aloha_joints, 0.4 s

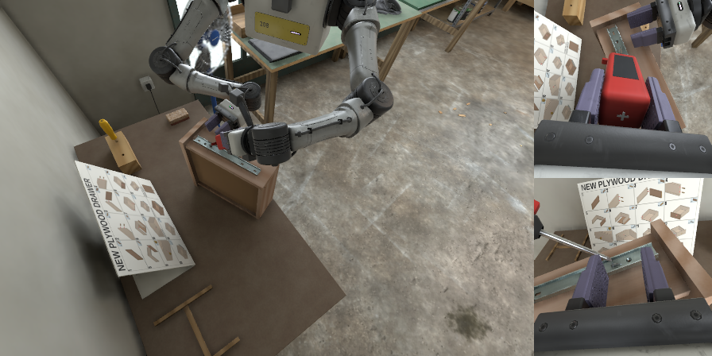R joints 61 18 -93 113 -17 -115 -82, 515 -53 1094, 92 -33 -20, -34 -94 -4, 40. L joints 78 24 -67 63 124 -89 90, 608 74 1213, -35 -72 -61, -80 56 -20, 42. Torso joints 466. Base. Camera 976 298 1700, -50 -17 -85, -39 92 5
[1.366, 0.417, -1.164, 1.105, 2.156, -1.561, 1.566, 0.45, 1.069, 0.319, -1.629, 1.968, -0.298, -1.999, -1.430, 0.42, 0.466, 0.000, 0.000, 0.000]

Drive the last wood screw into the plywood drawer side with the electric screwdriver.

[1.402, 0.410, -1.187, 1.141, 2.119, -1.557, 1.621, 0.34, 1.070, 0.319, -1.629, 1.968, -0.298, -1.998, -1.430, 0.42, 0.466, 0.000, 0.000, 0.000]
